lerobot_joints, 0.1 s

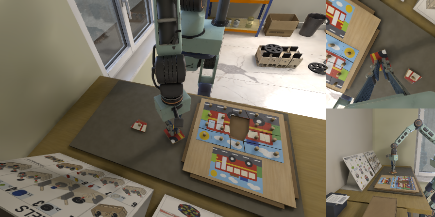R joints 7 43 18 98 -17 41 -25, 545 60 68, 1 1 -100, 69 -72 0, 11. Torso joints 369. Base. Camera 825 151 576, -57 -25 -78, -32 94 -7
{"j1.pos": 7.1, "j2.pos": 42.6, "j3.pos": 18.0, "j4.pos": 98.3, "j5.pos": -17.3, "j6.pos": 41.3, "j7.pos": -24.5, "grip.pos": 8, "t1.pos": 368.6, "forward.pos": 0.0, "left.pos": 0.0, "turn_left.pos": 0.0}

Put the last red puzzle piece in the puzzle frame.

{"j1.pos": 5.3, "j2.pos": 40.2, "j3.pos": 16.7, "j4.pos": 99.1, "j5.pos": -14.9, "j6.pos": 42.2, "j7.pos": -18.3, "grip.pos": 0, "t1.pos": 368.6, "forward.pos": 0.0, "left.pos": 0.0, "turn_left.pos": 0.0}
